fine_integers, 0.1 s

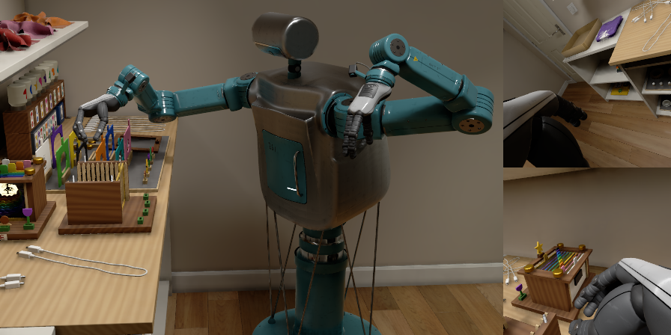R 676 -172 178, 36 60 -71, 87 -49 2, 14, tips 15 32 125, 24 61 126, 6 62 125. L 297 469 246, 0 0 -100, -91 -42 0, 96, tips 15 12 123, 21 -106 124, 4 -106 125. Base. Camera 1285 1536 638, -53 -80 -30, -84 55 1
67620,-17164,17841,-22485,-13285,-9349,1449,1522,3206,12455,2369,6127,12588,596,6183,12519,29719,46943,24590,26471,-16870,3,9600,1521,1197,12310,2116,-10568,12423,409,-10622,12529,0,0,0

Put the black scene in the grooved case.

67914,-22375,17351,-22462,-13046,-9343,1455,1533,3201,12453,2367,6134,12587,594,6190,12516,29674,46937,24553,26475,-16869,-11,9600,1521,1197,12310,2116,-10568,12423,409,-10622,12529,-10,2,0
